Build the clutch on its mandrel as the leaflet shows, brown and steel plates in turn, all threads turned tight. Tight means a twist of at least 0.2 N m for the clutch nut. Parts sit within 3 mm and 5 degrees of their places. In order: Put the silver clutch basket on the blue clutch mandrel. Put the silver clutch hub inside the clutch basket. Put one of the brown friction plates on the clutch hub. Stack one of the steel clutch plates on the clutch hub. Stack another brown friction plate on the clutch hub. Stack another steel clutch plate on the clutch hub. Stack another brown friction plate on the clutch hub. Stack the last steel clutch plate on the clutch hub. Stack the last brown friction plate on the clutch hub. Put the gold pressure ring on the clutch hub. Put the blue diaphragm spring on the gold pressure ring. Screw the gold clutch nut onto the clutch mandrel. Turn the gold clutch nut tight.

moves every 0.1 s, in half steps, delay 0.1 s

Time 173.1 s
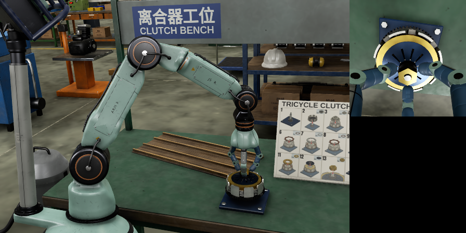C520 R548663556500600500573500432037t500474647i523513646m477513647e472558553

R501500498500394500500
R500500500500392500500
R500500500502392501500
R500500500503392500500
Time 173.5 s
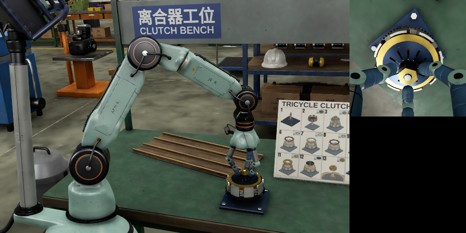C520 R548663556500600500599500516037t500474647i523513646m477513647e472558553

R500500500501392498500
R500500500500392500500
R500500500500392500500
R500500500500394500500
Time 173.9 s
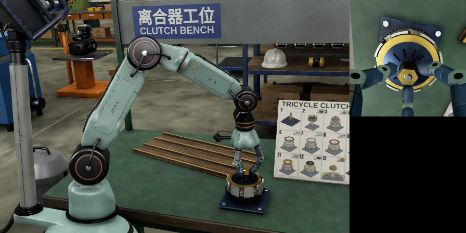C520 R548663556500600500555500583037t500474647i523513646m477513647e472558553

R500500500500394500500
R502500501500392500500
R502500501500392500500
R499500502503392500500
